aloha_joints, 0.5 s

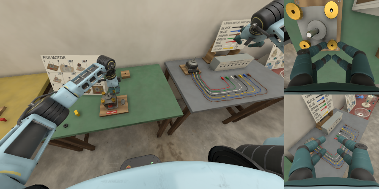R joints 102 82 -80 96 -136 86 -29, 523 -610 1239, 47 -67 -57, -82 -58 0, 28, tips 18 -22 131, 19 22 131, -19 22 131, -19 -23 131. L joints 67 15 -65 65 -118 96 42, 565 91 940, 0 0 -100, 100 -3 0, 24, tips 19 21 131, 19 -19 131, -19 -8 128, -19 8 128. Torso joints 751. Base. Camera 128 -15 1444, 60 -10 -79, -17 -99 0
[1.170, 0.263, -1.143, 1.128, -2.057, 1.670, 0.727, 0.22, 0.019, 0.021, 0.131, 0.019, -0.019, 0.131, -0.019, -0.008, 0.128, -0.019, 0.008, 0.128, 1.774, 1.433, -1.404, 1.670, -2.382, 1.500, -0.501, 0.25, 0.018, -0.022, 0.131, 0.019, 0.022, 0.131, -0.019, 0.022, 0.131, -0.019, -0.023, 0.131, 0.751, 0.000, 0.000, 0.000]

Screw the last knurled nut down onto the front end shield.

[1.122, 0.200, -0.976, 1.010, -2.207, 1.710, 1.947, 0.24, 0.019, 0.021, 0.131, 0.019, -0.021, 0.131, -0.019, -0.021, 0.131, -0.019, 0.021, 0.131, 1.772, 1.434, -1.405, 1.673, -2.382, 1.499, -0.498, 0.25, 0.018, -0.022, 0.131, 0.019, 0.022, 0.131, -0.019, 0.023, 0.131, -0.019, -0.022, 0.131, 0.752, 0.000, 0.000, 0.000]
